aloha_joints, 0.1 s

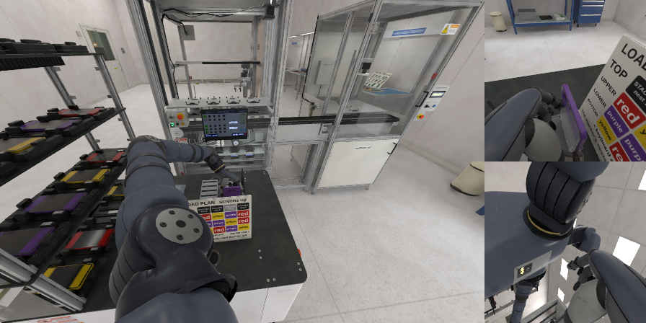R joints 27 82 -47 132 6 77 36, 227 -143 354, -14 98 -15, -59 4 80, 70, tips 15 -12 123, 15 101 125, 6 43 74, -10 40 66, -21 39 60. L joints 56 91 -91 69 154 -71 -60, 336 533 87, -34 -51 -79, -89 44 10, 45, tips 15 -7 125, 15 -92 125, 7 -43 68, -10 -40 61, -21 -40 55. Torso joints 763. Base. Head 57 34. Camera 98 75 643, 45 69 -57, 84 -54 0
[0.980, 1.584, -1.590, 1.206, 2.685, -1.238, -1.051, 0.47, 0.015, -0.007, 0.125, 0.015, -0.092, 0.125, 0.007, -0.043, 0.068, -0.010, -0.040, 0.061, -0.021, -0.040, 0.055, 0.479, 1.428, -0.823, 2.299, 0.105, 1.341, 0.632, 0.73, 0.015, -0.012, 0.123, 0.015, 0.101, 0.125, 0.006, 0.043, 0.074, -0.010, 0.040, 0.066, -0.021, 0.039, 0.060, 0.763, 0.000, 0.000, 0.000, 1.001, 0.601]

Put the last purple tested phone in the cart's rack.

[0.986, 1.593, -1.582, 1.216, 2.675, -1.244, -1.038, 0.31, 0.017, -0.032, 0.122, 0.017, -0.066, 0.124, 0.007, -0.043, 0.066, -0.010, -0.040, 0.059, -0.020, -0.041, 0.054, 0.478, 1.430, -0.823, 2.300, 0.105, 1.341, 0.630, 0.72, 0.015, -0.013, 0.124, 0.015, 0.106, 0.123, 0.006, 0.043, 0.074, -0.010, 0.040, 0.066, -0.021, 0.039, 0.060, 0.763, 0.000, 0.000, 0.000, 1.000, 0.601]
